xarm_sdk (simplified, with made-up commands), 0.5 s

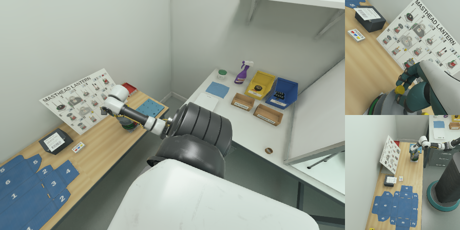R 502 -339 973, 0 0 -100, 100 -1 0, 13, tips 13 33 124, 25 61 125, 5 60 124, -10 42 56, -22 42 51. Base. Head -69 54. Camera 17 -76 1553, 22 -54 -81, -93 -37 0
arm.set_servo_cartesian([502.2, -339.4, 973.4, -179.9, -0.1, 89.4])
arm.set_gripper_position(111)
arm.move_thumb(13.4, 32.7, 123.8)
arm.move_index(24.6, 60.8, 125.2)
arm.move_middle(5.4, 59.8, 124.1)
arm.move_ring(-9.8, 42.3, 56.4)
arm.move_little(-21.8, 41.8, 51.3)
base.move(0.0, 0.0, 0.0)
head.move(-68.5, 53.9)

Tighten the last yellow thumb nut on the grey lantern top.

arm.set_servo_cartesian([505.3, -336.3, 974.4, -180.3, -0.1, 30.1])
arm.set_gripper_position(0)
arm.move_thumb(20.4, 48.8, 118.3)
arm.move_index(21.8, 50.9, 121.4)
arm.move_middle(5.6, 55.1, 122.4)
arm.move_ring(-10.7, 42.6, 56.0)
arm.move_little(-21.9, 42.0, 51.8)
base.move(0.0, 0.1, 0.0)
head.move(-68.5, 53.8)
